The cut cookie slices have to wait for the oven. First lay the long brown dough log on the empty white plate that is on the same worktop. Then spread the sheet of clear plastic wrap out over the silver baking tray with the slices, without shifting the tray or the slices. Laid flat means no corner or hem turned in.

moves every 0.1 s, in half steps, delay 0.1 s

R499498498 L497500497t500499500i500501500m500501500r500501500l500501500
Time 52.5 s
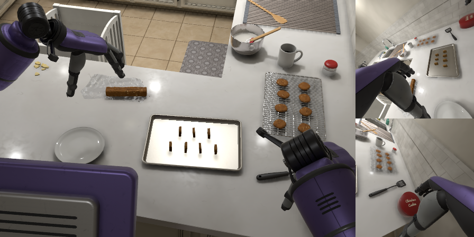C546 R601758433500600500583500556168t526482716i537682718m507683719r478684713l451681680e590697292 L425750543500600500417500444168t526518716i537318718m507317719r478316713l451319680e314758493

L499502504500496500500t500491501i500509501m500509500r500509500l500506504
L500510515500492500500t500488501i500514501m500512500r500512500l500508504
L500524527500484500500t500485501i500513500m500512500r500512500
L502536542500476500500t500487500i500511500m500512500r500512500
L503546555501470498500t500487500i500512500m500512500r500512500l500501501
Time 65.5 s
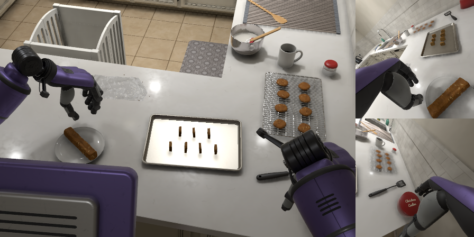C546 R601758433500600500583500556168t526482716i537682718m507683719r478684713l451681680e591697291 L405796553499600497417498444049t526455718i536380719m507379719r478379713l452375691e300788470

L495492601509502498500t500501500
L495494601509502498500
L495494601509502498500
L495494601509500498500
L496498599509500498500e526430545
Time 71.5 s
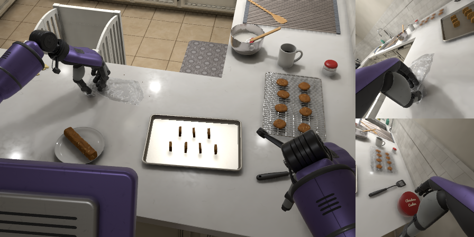C546 R601758433500600500583500556168t526482716i537682718m507683719r478684713l451681680e591697291 L405814605501600501413501451026t527441715i536391718m507387718r478390713l452386691e311764490

Li500502500m500502500r500502500l500502500
hold
L497506495t500498500i500502500m500501500
Lm500501500r500501500l500501500
Lm500502500r500501500
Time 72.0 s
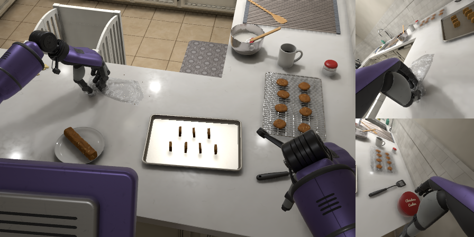C546 R602758433500600500583500556168t526482716i537682718m507683719r478684713l451681680e591697291 L405814605502600501413502451020t527437715i536393718m507390718r478392713l452388691e311765490

Lt500499500i500503500r500502500l500502500
L497504495t500498500
Lm500501500
Lt500498500i500503499m500502500r500501500l500501500
Lr500502500l500502500
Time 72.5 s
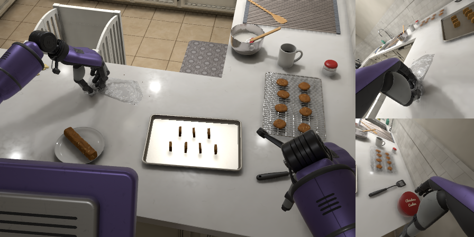C546 R602758433500600500583500556168t526482716i537682718m507683719r478684713l451681680e591697291 L405814605502600501413502450015t528434715i536394718m507392718r478394713l451391691e311765490

Li500503500m500502500
L499504496t500499500i500502500
Lt500498500i500502500m500501500r500501500
Li500502500m500501500r500501500l500501500
Lm500501500r500501500
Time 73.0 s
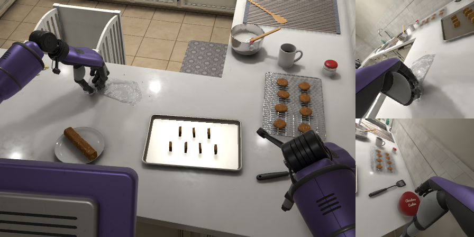C546 R602758433500600500583500556168t526482716i537682718m507683719r478684713l451681680e591697291 L405814605501600501413502451011t528432715i536397718m507394718r478396713l451393691e311765490

Li500502500m500502500r500502500l500502500
hold
hold
Lt499502501r500501500l501501500
Lt499503501i500500501
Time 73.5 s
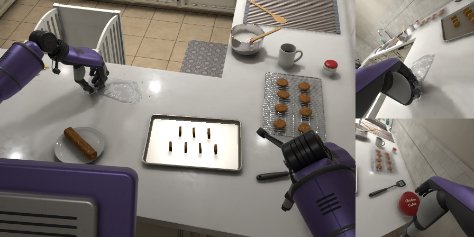C546 R602758433500600500583500556168t526482716i537682718m507683719r478684713l451681680e591697291 L405814605502600501413502450009t528432715i536398718m507396718r478398713l451395691e311765490

Lt499503501
Lt499503501i500499500m500500501r500501500l500501500
Lt499503501i500499500
Lt500504501
Li500499500m500499500
